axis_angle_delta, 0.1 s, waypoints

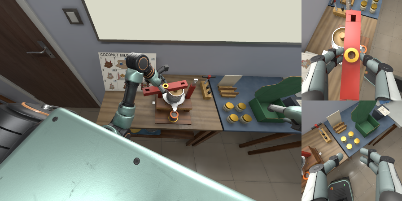R 501 -360 381, 58 -14 -80, -21 -98 2, 41, tips 0 -30 146, 12 28 147, -12 28 146. L 507 118 295, 34 -45 -83, -80 -60 -1, 34, tips 0 25 145, 12 -26 147, -12 -26 146. Base. Camera 117 27 798, 48 21 -85, 41 -91 0

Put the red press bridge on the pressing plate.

right position: -0.1 0.0 0.0; gripper: 4.1; thumb: 0.0 0.0 0.0; index: 0.0 0.1 0.0; middle: 0.0 0.0 0.0
left position: 2.7 -1.4 2.0; rotation: 0.01 -0.10 -0.99 4.1; gripper: 2.0; thumb: 0.0 -2.6 -1.1; index: 0.0 2.2 -0.7; middle: 0.0 2.2 -0.7
base: 0.0 0.0 0.0
